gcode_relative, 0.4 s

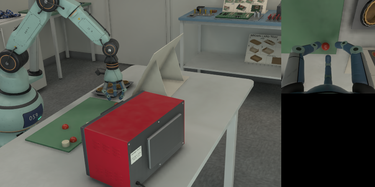R 439 154 807, 0 0 -100, 51 86 0, 43, tips 0 -30 147, 25 15 147, -26 15 146. Base. Camera 1295 -1247 1520, -42 82 -40, 90 43 -5

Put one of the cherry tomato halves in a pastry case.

G91 G1 X8.1 Y-10.5 Z-4.1 A0.0 B0.0 C0.0 S44.1
